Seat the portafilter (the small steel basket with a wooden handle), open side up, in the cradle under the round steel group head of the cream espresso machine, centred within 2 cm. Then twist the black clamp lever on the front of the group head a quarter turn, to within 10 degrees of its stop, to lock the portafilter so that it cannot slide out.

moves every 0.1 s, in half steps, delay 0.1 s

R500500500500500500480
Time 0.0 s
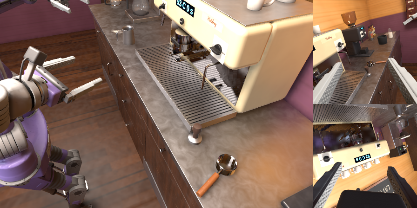C543 R458579366540529587421462549080e366576389 L427577473575507435434515426080e326578425

R510508492494498490500
R527518481483492476500
R545530473473488463500
R557538466467486456500
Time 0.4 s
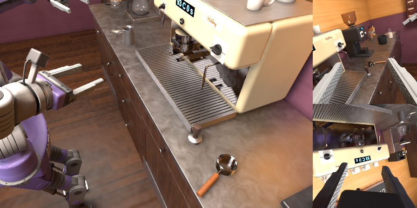C543 R462582363540531586416477548060e367575387 L427577473575507435434515426080e326578425

R562544463464482451500
R562548463462480450500
R564550463460480450500
R566550464460478450500
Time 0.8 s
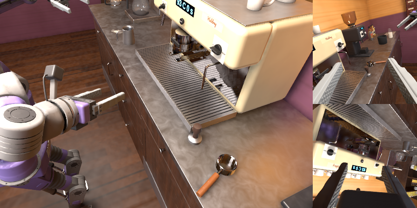C543 R476592355542539582409522536060e375574378 L427577473575507435434515426080e326578425

R565552466460476450500
R563556467460476450500
R562556469460476452500
R562556471460474452500
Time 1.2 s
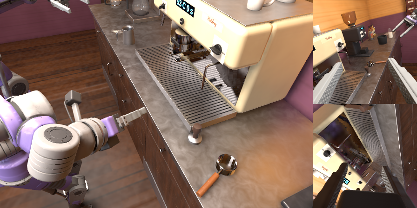C543 R490604348543547577421561507060e384575369 L427577473575507435434515426080e326578425

R561558473457472453500
R561558475457470455500
R561560477459470456500
R561562477459468456500
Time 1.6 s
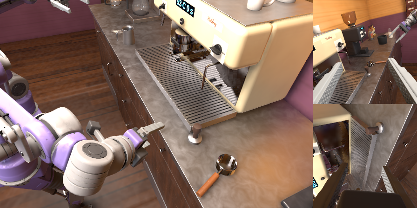C543 R504616342545555571450581469060e392578362 L427577473575507435434515426080e326578425

R560562479458468458500
R560562481458466458500
R559564483458466458500
R559564485458466460500
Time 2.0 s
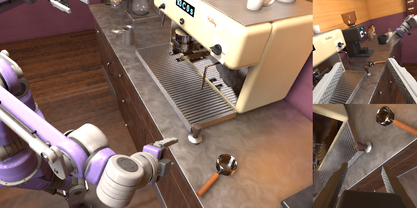C543 R517630337547561565489576436060e402582357 L427577473575507435434515426080e326578425

R556564486457464462500
R556564486457462462500
R556566488457462462500
R553564492457462464500
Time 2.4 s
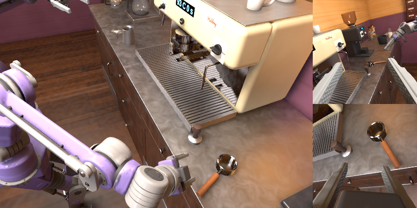C543 R530645334548566558530550418060e411587353 L427577473575507435434515426080e326578425

R551562493458464466500
R548558495462466469500
R540552497467468474500
R531542497472474477500
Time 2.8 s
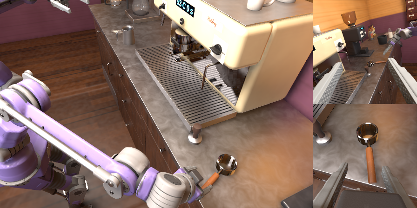C543 R541658333550570551560514422060e419593350 L427577473575507435434515426080e326578425

R519526498481484485500
R506510501
hold
hold
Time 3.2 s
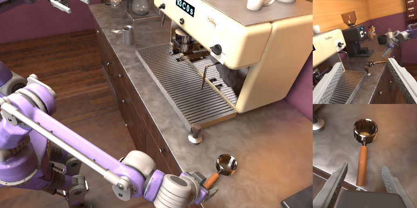C543 R545663333551571548569500427060e423596349 L427577473575507435434515426080e326578425

R502502500500500500495
R512516511
R523532524
R533546534
R538552539
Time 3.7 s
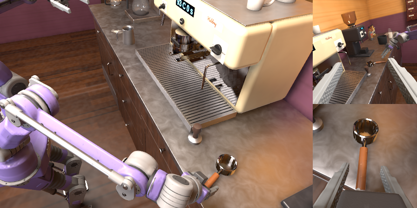C543 R547667335551571548569500427055e425598350 L427577473575507435434515426080e326578425

R535548537
R528540529500498500487
R522530521
R517522516
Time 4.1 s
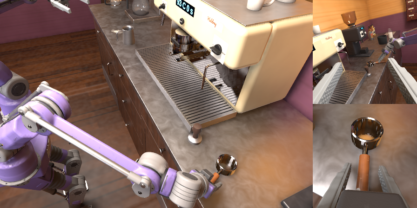C543 R555677343551571549569500428042e431604351 L427577473575507435434515426080e326578425

R513518513
R510514510
R505508507
R502502502
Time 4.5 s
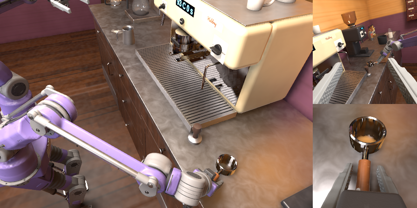C543 R558681346551571549569500428042e433607351 L427577473575507435434515426080e326578425

R500500500
R500500498500500500460
R500500500500500500460
R500500500500500500460
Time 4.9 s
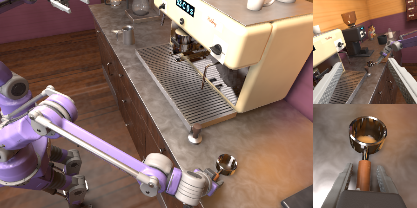C543 R558682346551571549569500428039e434607351 L427577473575507435434515426080e326578425

R500500500500500500468
hold
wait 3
R494484499
R488466497
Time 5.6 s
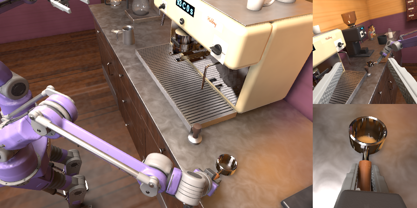C543 R558682346551571549570500428022e434607351 L427577473575507435434515426080e326578425

R481448502
R472436508
R461428520502502498500
R452426530502504498500
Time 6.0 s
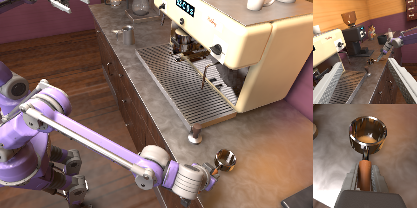C543 R554672347550572548569500428022e429601353 L427577473575507435434515426080e326578425

R443430544502504498500
R439436554500506498500
R437442562500508498500
R436450567502508498500
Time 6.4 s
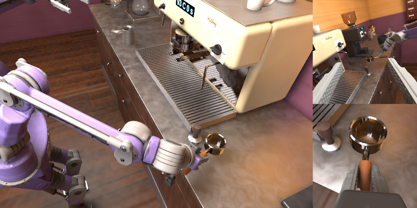C543 R542657356552572546566500425022e414588361 L427577473575507435434515426080e326578425

R437456572502506498500
R438462574502506498500
R439466579502506498500
R441470581502506498500
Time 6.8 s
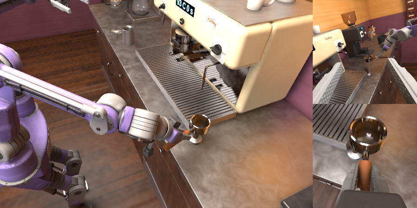C543 R528648371555571543562500421022e396578369 L427577473575507435434515426080e326578425

R443472581502506498500
R442476583502506498500
R444478586502506498500
R448480587500504498500
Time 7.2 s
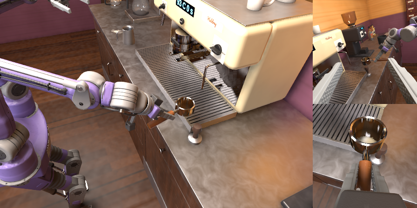C543 R515642389558571540557500418022e378574374 L427577473575507435434515426080e326578425

R449484589500504498500
R451484591502506498500
R453486592502506498500
R455488592502504498500
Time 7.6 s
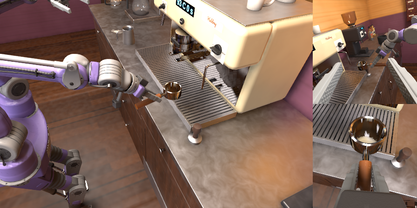C543 R504639409560571537553499415022e366574372 L427577473575507435434515426080e326578425

R458488595502504498500
R462490596502506498500
R465492599502506498500
R469492600502506498500
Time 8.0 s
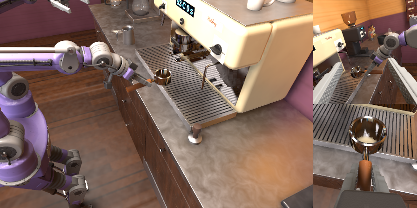C543 R495637430561572534549499413022e363574367 L427577473575507435434515426080e326578425

R475494601502506498500
R481496600502508498500
R491496596502508498500
R496496589502506498500
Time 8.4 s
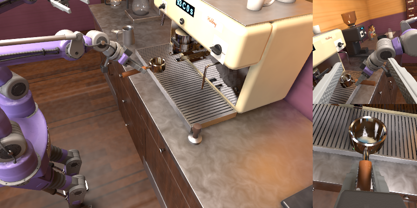C543 R489636452563571530544499410022e371574368 L427577473575507435434515426080e326578425

R502498574502504498500
R506498557503504497500
R504496530
hold
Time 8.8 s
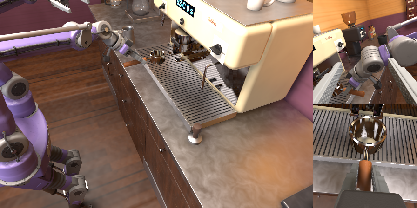C543 R490636469565571528540500408022e380575375 L427577473575507435434515426080e326578425

hold
hold
R500498500
hold
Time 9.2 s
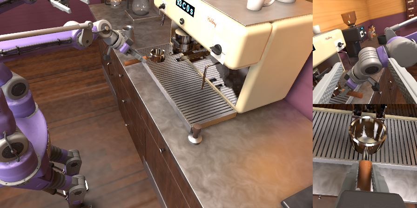C543 R490636470565571528540500408022e380575376 L427577473575507435434515426080e326578425

R510498502
R529498509
R544498514
R549498517
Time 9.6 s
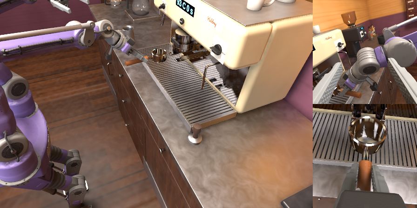C543 R493636471565571528540500408022e382575378 L427577473575507435434515426080e326578425

R547496519
R543496518500500498500
R541496517
R541496519
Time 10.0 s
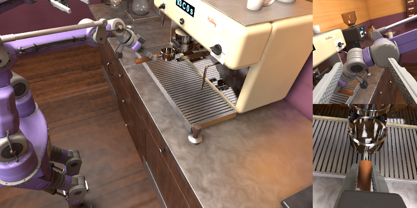C543 R503636475565571528540500408022e389578385 L427577473575507435434515426080e326578425

R541498519
R541496517
R542496516
R539496517
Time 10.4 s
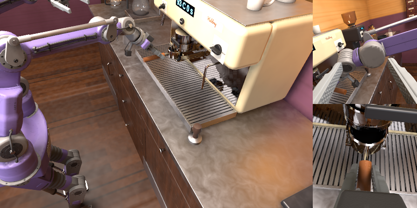C543 R513636479565571528540500408022e396581391 L427577473575507435434515426080e326578425

R532498513
R519500508
R506502501
R500502500
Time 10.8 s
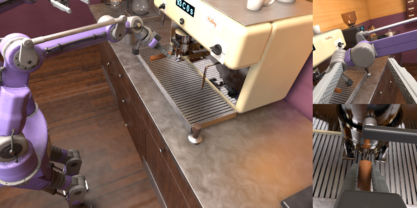C543 R520637482565571528540500408022e402585395 L427577473575507435434515426080e326578425

R498502500
hold
hold
R500502500500500502522
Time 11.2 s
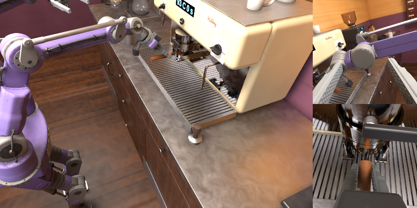C543 R520637482565570528540500408022e402585395 L427577473575507435434515426080e326578425

hold
hold
hold
hold
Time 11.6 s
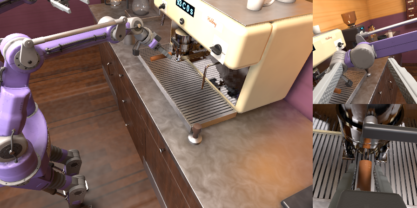C543 R520638482565571528540500408038e402585395 L427577473575507435434515426080e326578425

hold
R497496497
R480482487
R465466476504500501500
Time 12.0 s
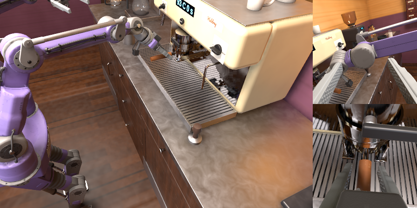C543 R519637482565571528540500408044e402585395 L427577473575507435434515426080e326578425

R465464472516502504500
R477470476529504509500
R487478483535504510500
R495482487535504510500
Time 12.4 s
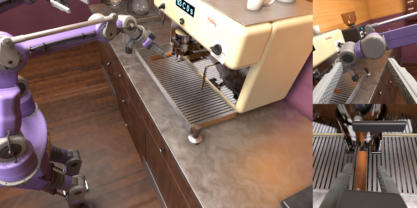C543 R512630476562569537537515409044e394580388 L427577473575507435434515426080e326578425

R497484487535506510500
R499484485537506510500
R501484486537504510500
R503486486535504510500
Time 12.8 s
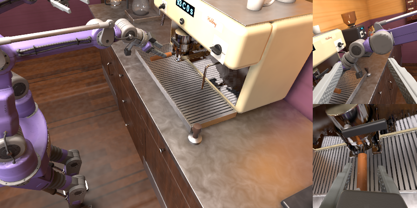C543 R512626473559561552532542415044e390578382 L427577473575507435434515426080e326578425

R505488487535504510500
R507488487535504510500
R508486490537506510500
R510488490537506510500
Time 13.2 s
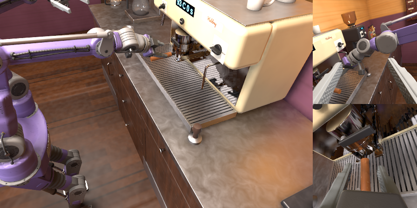C543 R513623470557550565525565429044e388577379 L427577473575507435434515426080e326578425

R512488490535504510500
R514488493535504510500
R514490493537504510500
R516490493537504510500
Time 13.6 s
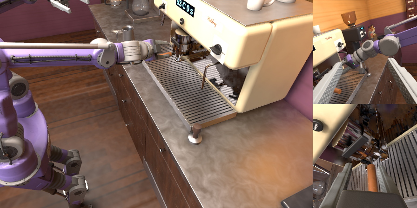C543 R516621468556535575517584448044e388577379 L427577473575507435434515426080e326578425

R517490498537506510500
R518492500535506510500
R516492500533504509500
R516492502533504509500
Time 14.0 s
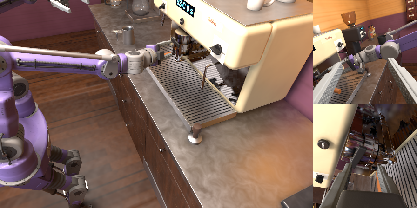C543 R520619468557518580508596472044e391578379 L427577473575507435434515426080e326578425

R518494504531504509500
R517494506529504507500
R520496513523504505500
R524496520515502505500
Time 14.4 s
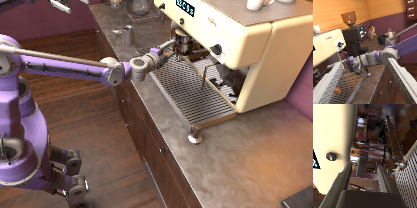C543 R524617468559503581502600495044e396579381 L427577473575507435434515426080e326578425

R525498526
R522500528502500500500
R513500517
hold
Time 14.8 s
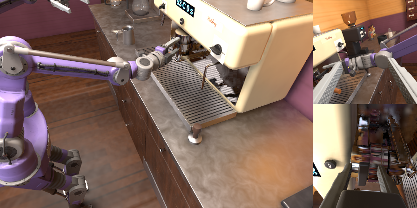C543 R529617474560500580500600500044e402582384 L427577473575507435434515426080e326578425

hold
R500500500500500500460
R500500500500500500460
R500500500500500500460
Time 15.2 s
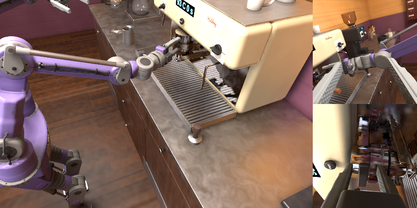C543 R529617474560500580500600500034e402582384 L427577473575507435434515426080e326578425

R500500500500500500473
hold
hold
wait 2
R500500500489500495500
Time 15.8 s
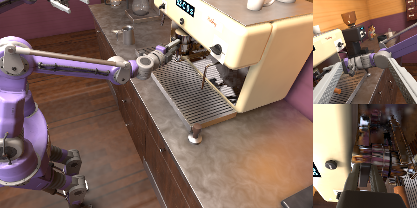C543 R529616474560500580500600500017e402582384 L427577473575507435434515426080e326578425

R500496500476500490500
R498492500468500487500
R498492502465500484500
R498492502463500483500
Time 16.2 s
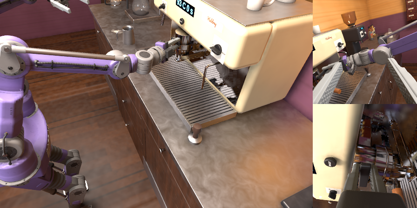C543 R529614474560509580507599484017e400581384 L427577473575507435434515426080e326578425

R497492503461500483500
R497492505461500483500
R497492505461500483500
R496492507461500483500
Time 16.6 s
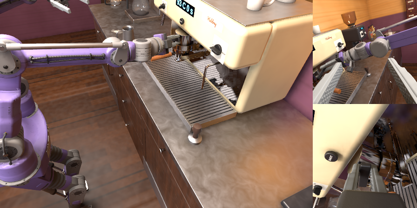C543 R528612475562522575517590460017e398580383 L427577473575507435434515426080e326578425

R496492507463500483500
R496494509463500483500
R496494509462500485500
R496496509462500485500
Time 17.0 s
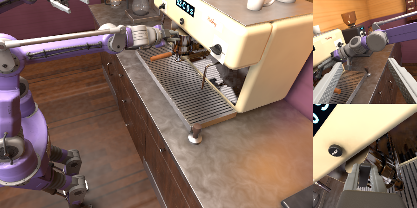C543 R528609477565533568527574438017e396580384 L427577473575507435434515426080e326578425

R495496511462498485500
R493498511462498485500
R493500511462498485500
R493500513462498485500
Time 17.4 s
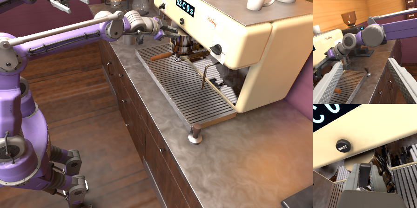C543 R527607479570542557533552421017e396580385 L427577473575507435434515426080e326578425

R493502513462498485500
R493504513462498485500
R493504513462498487500
R493506511464500488500
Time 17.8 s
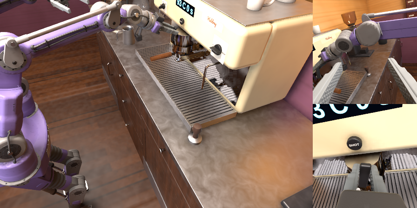C543 R526605482575547546538525411017e397581389 L427577473575507435434515426080e326578425

R493508511468500489500
R496508507473500492500
R497508505479500495500
R498508502486500497500
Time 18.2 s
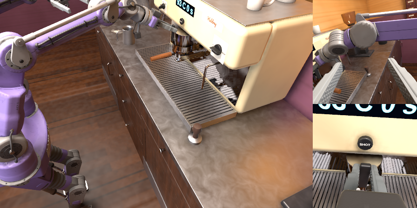C543 R525605484580549535539502408017e398583392 L427577473575507435434515426080e326578425

hold
hold
hold
R500500500500500500500
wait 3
R500500500500500500540
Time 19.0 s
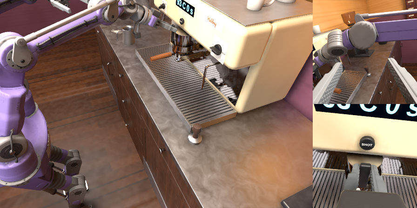C543 R524605484580549534539500408017e398583393 L427577473575507435434515426080e326578425

R500500500500500500540
R500500500500500500540
R500500500500500500540
R500502500500500500528
hold
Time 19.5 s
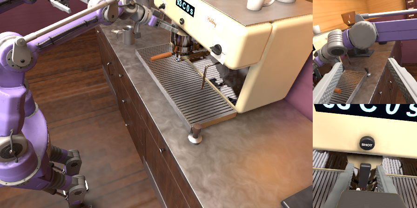C543 R524605484580549534539500408046e398583393 L427577473575507435434515426080e326578425

R500500500
hold
R493502496498500502500
R472504488496500501500
